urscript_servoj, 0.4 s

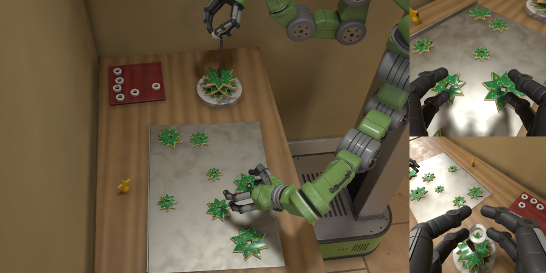R joints 6 -6 88 70 97 -143 122, 542 -92 1128, 53 56 -64, 73 -68 1, 11, tips 18 -15 145, 18 12 145, -18 20 146, -18 -20 146. L joints 44 -3 74 45 114 -146 75, 522 358 943, 45 -62 -64, -81 -59 0, 81, tips 18 49 147, 18 -49 147, -18 -49 147, -18 49 147. Torso joints 607. Base. Camera 720 1025 2013, -8 -62 -78, -99 12 1
servoj([0.1067, -0.1078, 1.5382, 1.2208, 1.6858, -2.4899, 2.1229]) # right
rq_move(233) # right
set_thumb([0.018, -0.015, 0.145]) # right
set_index([0.018, 0.012, 0.145]) # right
set_middle([-0.018, 0.020, 0.146]) # right
set_ring([-0.018, -0.020, 0.146]) # right
servoj([0.7684, -0.0443, 1.2859, 0.7790, 1.9855, -2.5471, 1.3049]) # left
rq_move(91) # left
set_thumb([0.018, 0.049, 0.147]) # left
set_index([0.018, -0.049, 0.147]) # left
set_middle([-0.018, -0.049, 0.147]) # left
set_ring([-0.018, 0.049, 0.147]) # left
set_torso([0.607])
set_base([0.000, 0.000, 0.0000])

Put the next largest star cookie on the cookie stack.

servoj([0.0963, -0.1845, 1.5799, 1.2548, 1.7036, -2.5083, 2.1440]) # right
rq_move(232) # right
set_middle([-0.018, 0.012, 0.144]) # right
set_ring([-0.018, -0.014, 0.144]) # right
servoj([0.8983, 0.1941, 1.0872, 0.6582, 1.8928, -2.4656, 1.1567]) # left
rq_move(90) # left
set_torso([0.608])
set_base([0.000, 0.000, 0.0001])
